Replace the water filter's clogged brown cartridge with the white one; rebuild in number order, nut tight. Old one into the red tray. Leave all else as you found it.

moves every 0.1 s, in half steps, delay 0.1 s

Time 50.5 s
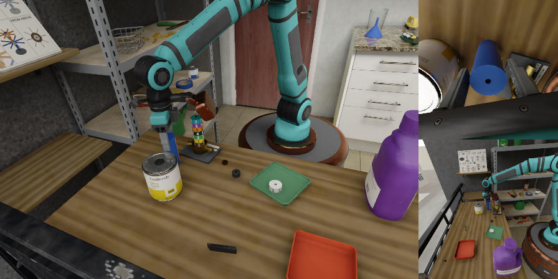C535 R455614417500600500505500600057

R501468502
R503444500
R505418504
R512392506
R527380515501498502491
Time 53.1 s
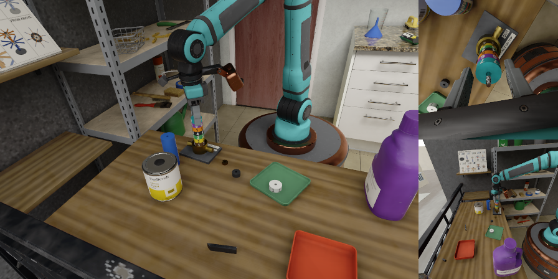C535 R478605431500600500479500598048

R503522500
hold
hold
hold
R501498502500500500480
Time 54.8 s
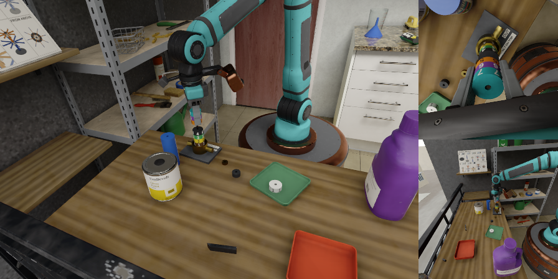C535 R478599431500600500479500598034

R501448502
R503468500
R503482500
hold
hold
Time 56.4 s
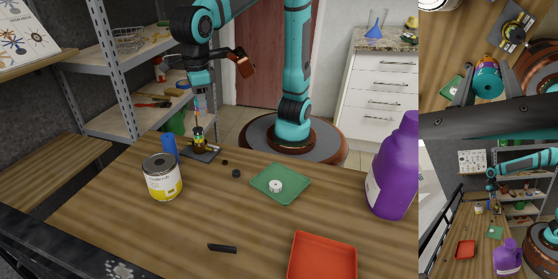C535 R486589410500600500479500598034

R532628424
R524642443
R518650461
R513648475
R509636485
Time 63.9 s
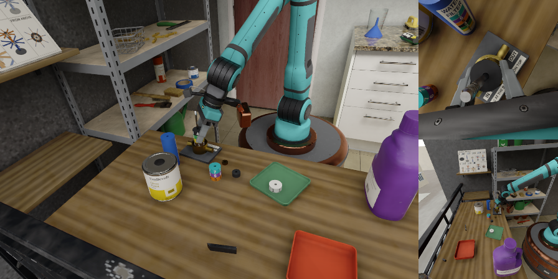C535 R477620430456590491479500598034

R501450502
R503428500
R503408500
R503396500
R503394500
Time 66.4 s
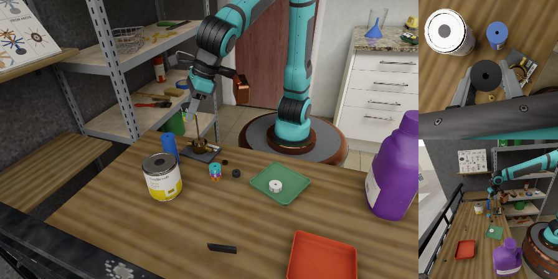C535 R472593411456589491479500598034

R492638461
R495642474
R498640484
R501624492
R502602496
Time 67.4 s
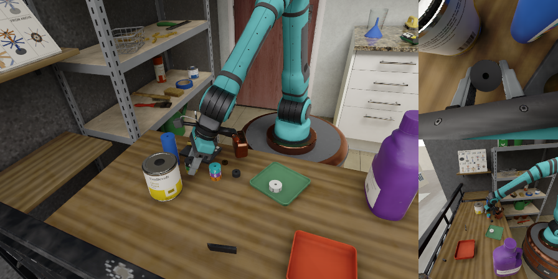C535 R470632404456589490479500598034

hold
hold
hold
R501498502
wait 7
R503498500500500500514
hold
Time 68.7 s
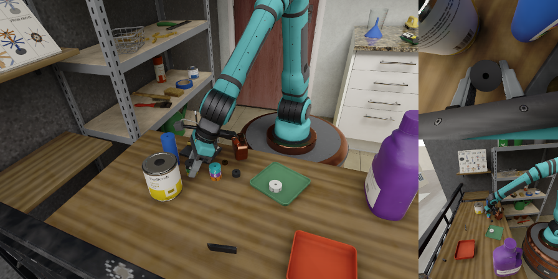C535 R470633404456589490479500598035

R503500500
hold
hold
hold
R501494502
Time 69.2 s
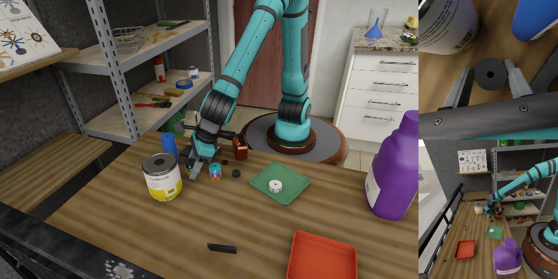C535 R470634404456589491479500598048

R501486502
R501470502
R501442502
R501412502
R502382503
R504362505
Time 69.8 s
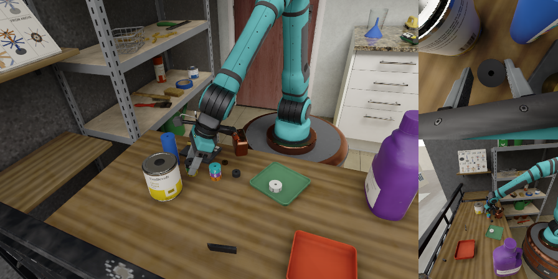C535 R470626404456589491479500598048

R505350514
R507346522
R511350540
R515360559
R522382587
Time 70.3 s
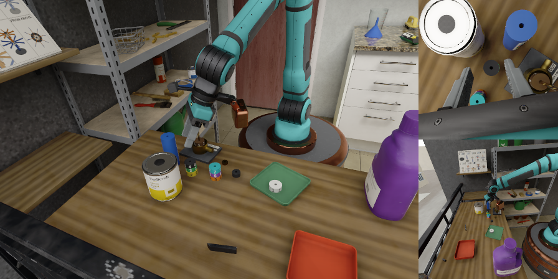C535 R471599407456590490479500598048

R527410606
R530448616
R529482609
R521510582
R515522552
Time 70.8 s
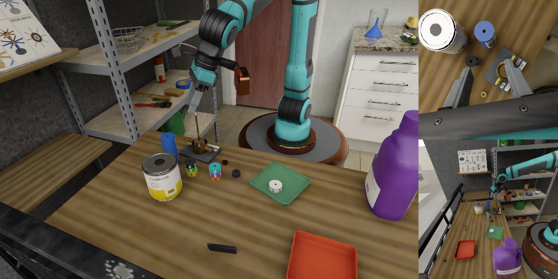C535 R476586426456589490479500598048

R508520527
R504512512
hold
hold
R501498502
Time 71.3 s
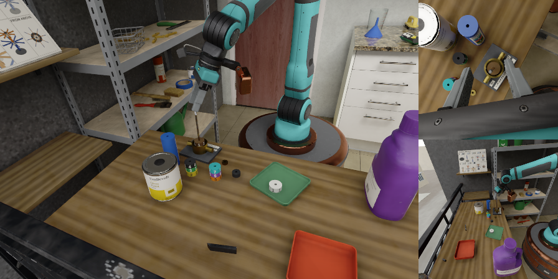C535 R477589430456589491479500598048

hold
R501500502
R501508502
R501522502
R501546502
R501572502
R501594502
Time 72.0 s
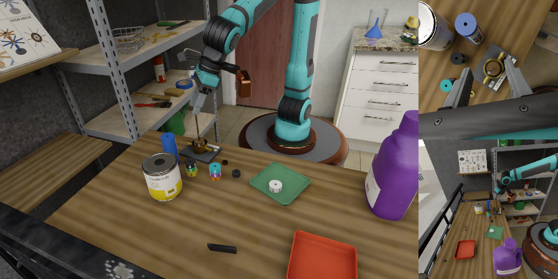C535 R477595430456589491479500598048

R503608500
R503614500
R503612500
R503598500
R501576502
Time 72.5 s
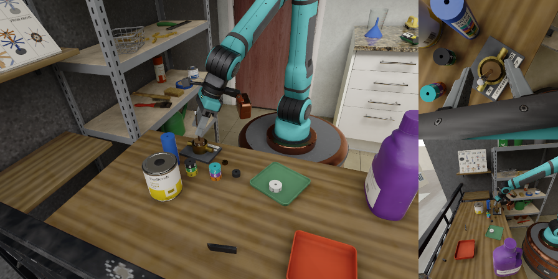C535 R477615430456589491479500598048

R502552503
R502532503
hold
hold
hold
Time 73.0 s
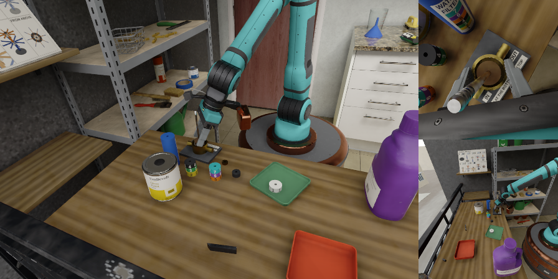C535 R477623430456589491479500598048

R503498500500500500482
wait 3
R501498502500500500495
hold
hold
R501486502
R501470502
R501442502
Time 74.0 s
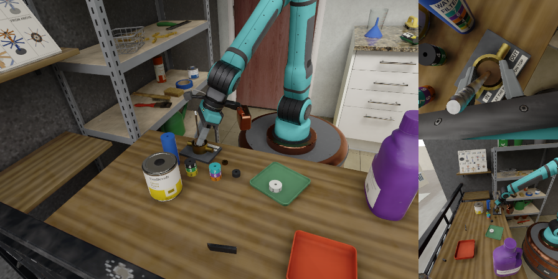C535 R477623430457590491479500598033

R503410500
R503384500
R507360502
R506356501
R507356502
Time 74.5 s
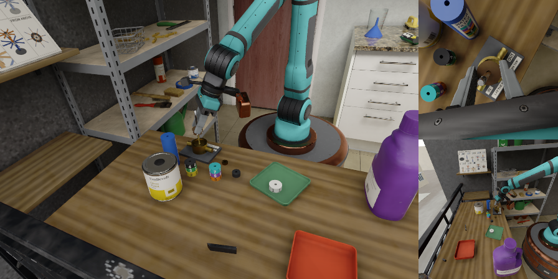C535 R476606430457590491479500598033

R506366501
R508374497
R518388478
R533406451
R553434418500492500500
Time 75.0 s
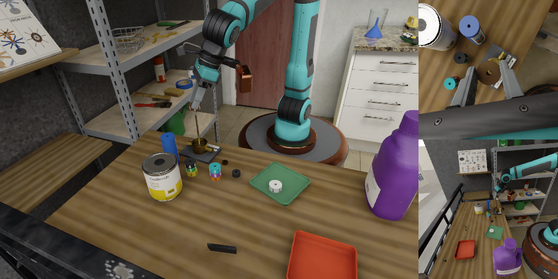C535 R478583428456589490479500598033

R561478386500484500500
R574494367500470500500
R580498359500458500500
R586496357500454500500
R587496354499456498500
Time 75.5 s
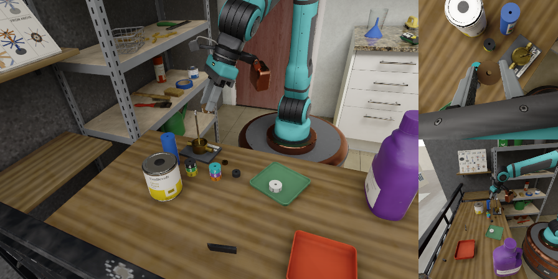C535 R491580405458589484462499593033

R587500354499458498500
R588504353499460498500
R587508354497458500500
R588510356498456501500
R588516356497454500500
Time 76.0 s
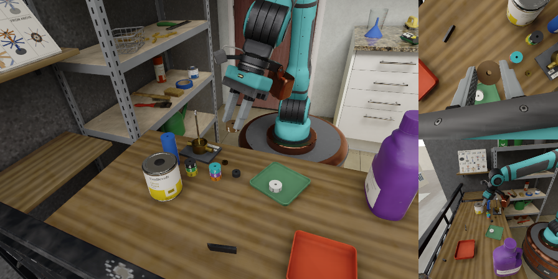C535 R507581378464590473440500580033

R588520356500450500500
R588526356499446498500
R586534357500444500500
R584544361499456498500
R581556366
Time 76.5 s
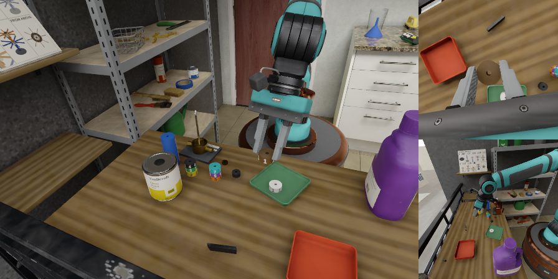C535 R523586352474590464417499556033

R577572374499486498500
R568588386
R556600409
R541604432
R525590460
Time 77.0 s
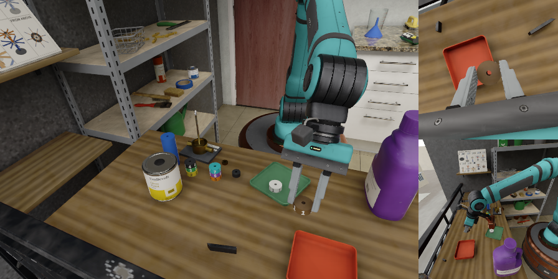C535 R535602331477590462414500551033

R514570479
R507542492
hold
R501506502
R500500503
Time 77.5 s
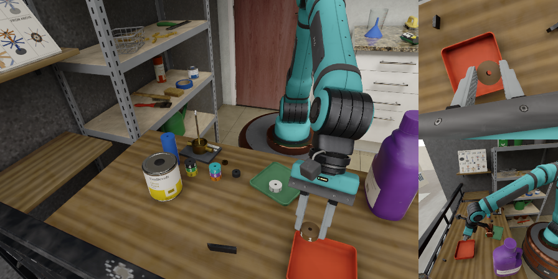C535 R536611328477590462414500551033

hold
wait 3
R498496501
R497496502
hold
hold
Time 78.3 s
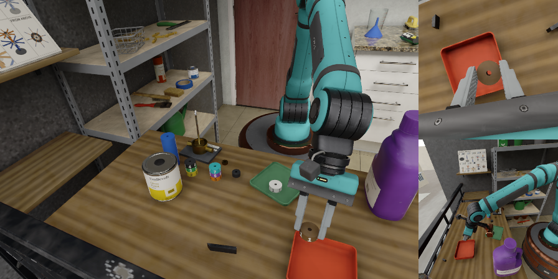C535 R536611328477590462414500551033

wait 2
R504506502
R510520503498498501500
R521544504498496501500
R531566507500494500500
R531582507500494500500
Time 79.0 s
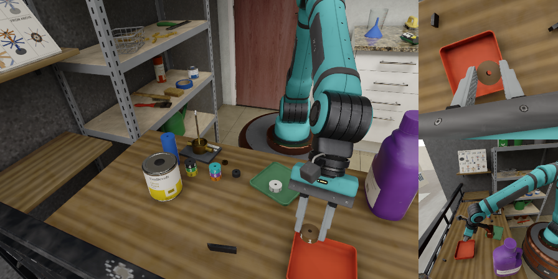C535 R538615328477589461414500550033

R526586505
R516574505500496500500
R510556503
R504540502
R501526502
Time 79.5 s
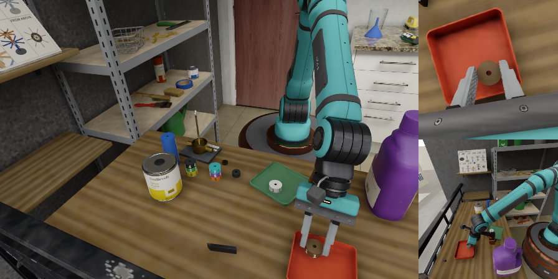C535 R541629329478589461412500548033

R500516503
hold
R500502503
hold
hold
R500498500
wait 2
R500498503
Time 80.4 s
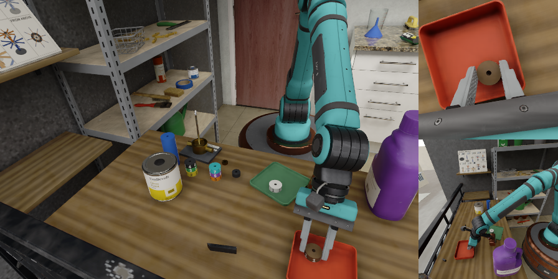C535 R542631329478589461412500548033

hold
R500496503
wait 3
R500498500500500500514
hold
R501500502
R500500503
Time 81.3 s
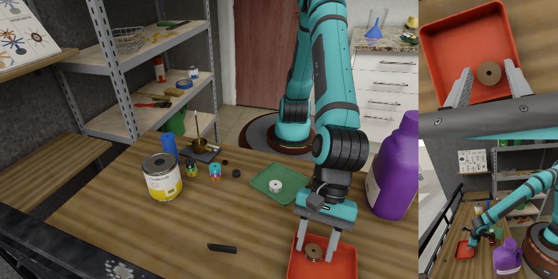C535 R541631329479589461412500548047

hold
R500498503
R500496503
R501488502
R500478503
R501458507
R498440517
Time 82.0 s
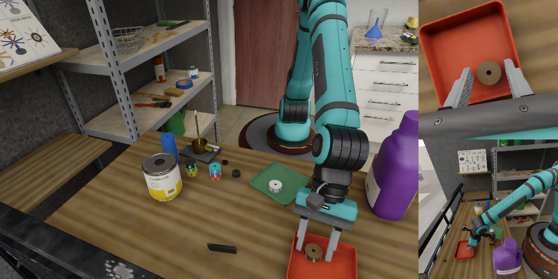C535 R542630329478590461412500548047

R492432545500504500500
R485436578500512500500
R479452610500528500500
R475466634500544500500
R471480645500552500500
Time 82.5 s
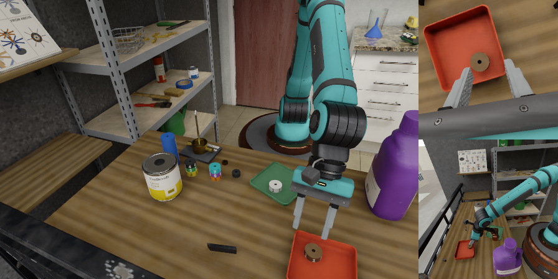C535 R540620340476589462416500554047

R470490650500556500500
R471500649500558500500
R473508645500560500500
R476518632500546500500
R480528614500530500500
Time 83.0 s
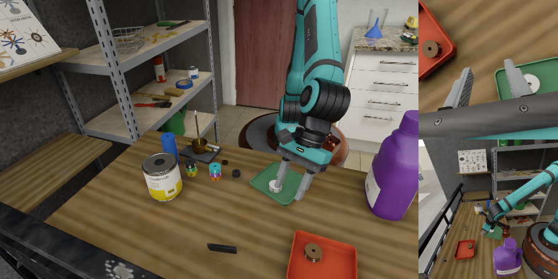C535 R534619367464589473440501580047

R485532585
R492532555
R496524528
hold
hold
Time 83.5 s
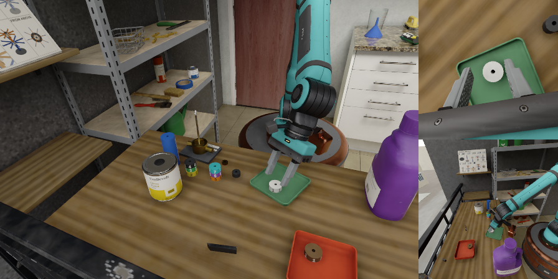C535 R532625380462589476448501585047

R500500503
hold
hold
R500506503
R500514503
R500524503
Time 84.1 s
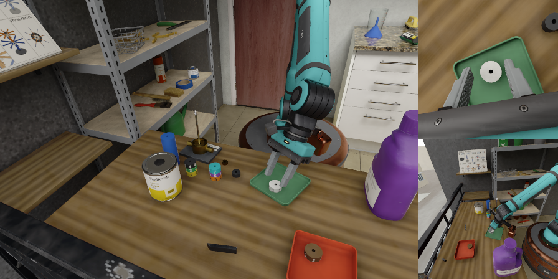C535 R532626380462589477448500585047

R498530501
R498526501
R498520501
hold
hold
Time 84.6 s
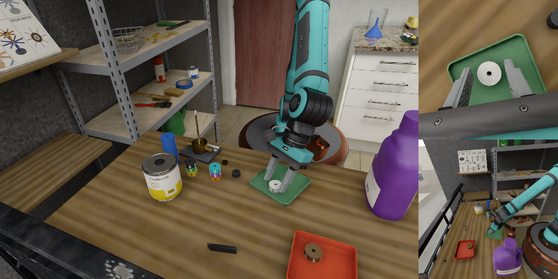C535 R531631380462589477448500585047

hold
R501500502500500500483
hold
hold
R501498502500500500493
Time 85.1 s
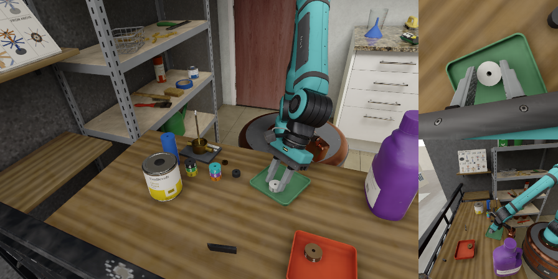C535 R532631380462589477448500585034

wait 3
R500486503
R500470503
R500438503
R496408505
R490378510
R481360518
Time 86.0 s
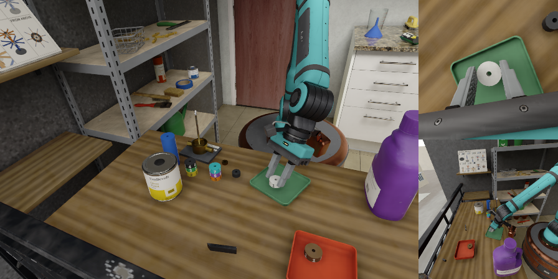C535 R531623381462590477448500585034

R469352529
R456352542
R439362555501502502500
R426374568501506502500
R411394582501514502500
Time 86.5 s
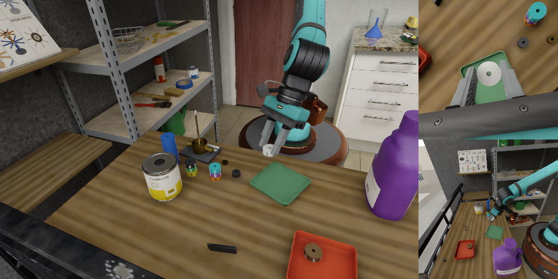C535 R524597387462590477448500585034

R402412592500522500500
R392430602498528501500
R387446606498530501500
R382462609501528502500
R381476611501526502500
